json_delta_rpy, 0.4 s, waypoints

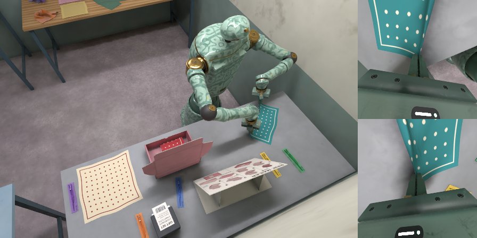R 526 -87 831, 25 14 -96, 85 45 28, 2. L 392 156 830, 24 12 -96, -85 -44 -27, 2. Base. Camera 790 -892 2039, -44 33 -84, 60 80 1

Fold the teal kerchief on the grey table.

{"right": {"position": {"x": -4.9, "y": -2.3, "z": -4.4}, "rotation": {"roll": 0.0, "pitch": -0.1, "yaw": 0.1}, "grip": 0.01}, "left": {"position": {"x": -4.8, "y": -2.3, "z": -4.3}, "grip": 0.00}}
